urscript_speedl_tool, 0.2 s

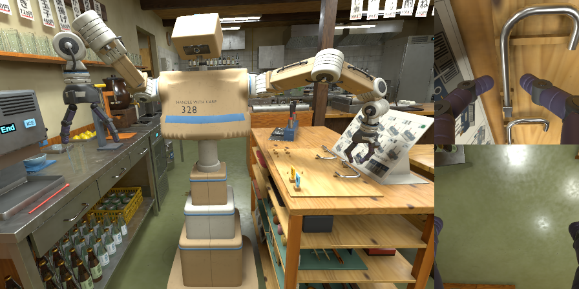R -362 156 596, 0 100 0, 100 0 -3, 126, tips 0 -74 146, 0 74 147. L 581 367 874, 1 97 26, -100 0 5, 26, tips 0 22 146, 0 -21 147. Base. Camera 1296, -1 30 95, 100 4 0

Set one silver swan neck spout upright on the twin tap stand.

speedl(in_tool([0.000, -0.002, 0.000, 0.00, 0.00, 0.00]), a=5) # right
rq_move(0) # right
set_thumb([0.000, 0.000, 0.000]) # right
set_index([0.000, 0.000, 0.000]) # right
speedl(in_tool([0.006, 0.001, 0.019, 0.00, 0.00, 0.00]), a=5) # left
rq_move(203) # left
set_thumb([0.000, 0.000, 0.000]) # left
set_index([0.000, 0.000, 0.000]) # left
set_base([0.000, 0.000, 0.00])
